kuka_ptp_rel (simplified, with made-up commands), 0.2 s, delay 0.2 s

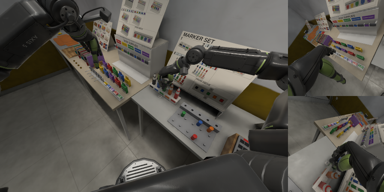R joints 111 61 -114 105 106 -47 -12, 488 -224 138, -2 -1 -100, 64 77 -1, 12, tips 15 32 124, 25 58 125, 5 59 125, -9 40 58, -21 41 53. L joints 100 28 -70 90 -114 96 -123, 555 98 300, 0 0 -100, -100 0 0, 96, tips 15 12 123, 21 -106 124, 4 -106 125, -13 -107 122, -28 -104 102. Torso joints 378. Base. Camera 99 -18 524, 64 -14 -75, -21 -98 0

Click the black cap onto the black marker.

R: PTP_REL {A1 1.07, A2 -7.49, A3 -1.60, A4 -6.77, A5 -5.78, A6 -1.63, A7 16.81}
R: GRIP(0.0)
R: SET_ring({ring_x -1.0, ring_y 0.7, ring_z -0.8})
R: SET_little({little_x -0.3, little_y 0.9, little_z -0.7})
L: PTP_REL {A1 -0.06, A2 0.05, A3 -0.02, A4 0.15, A5 -0.04, A6 -0.01, A7 0.10}
